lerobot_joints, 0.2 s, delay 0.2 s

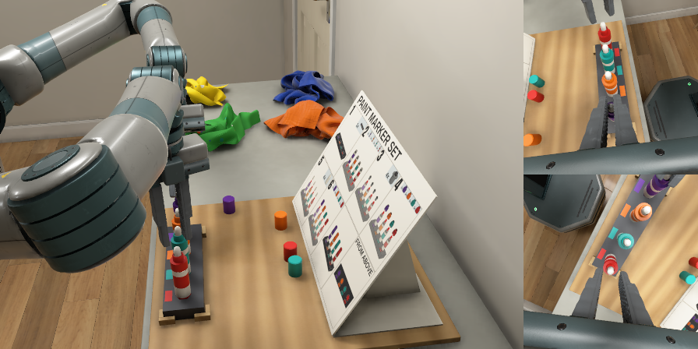R joints 117 40 -100 127 -69 84 -24, 455 -161 171, 0 0 -100, 95 31 0, 27. L joints 106 42 -100 128 -74 48 -10, 464 18 147, -2 -59 -81, -100 3 0, 10. Torso joints 583. Camera 496 -974 746, 12 86 -50, 99 -16 -4
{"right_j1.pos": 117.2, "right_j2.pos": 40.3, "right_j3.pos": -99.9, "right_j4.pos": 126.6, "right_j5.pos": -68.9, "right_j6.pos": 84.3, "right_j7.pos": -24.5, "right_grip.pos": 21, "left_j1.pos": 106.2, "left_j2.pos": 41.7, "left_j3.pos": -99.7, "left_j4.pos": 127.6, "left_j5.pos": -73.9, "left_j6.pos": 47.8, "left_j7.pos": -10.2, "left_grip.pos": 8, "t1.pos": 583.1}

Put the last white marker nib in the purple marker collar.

{"right_j1.pos": 117.2, "right_j2.pos": 40.3, "right_j3.pos": -99.9, "right_j4.pos": 126.6, "right_j5.pos": -68.9, "right_j6.pos": 84.3, "right_j7.pos": -24.4, "right_grip.pos": 21, "left_j1.pos": 106.6, "left_j2.pos": 41.7, "left_j3.pos": -99.2, "left_j4.pos": 127.5, "left_j5.pos": -73.1, "left_j6.pos": 48.3, "left_j7.pos": -10.4, "left_grip.pos": 0, "t1.pos": 583.3}
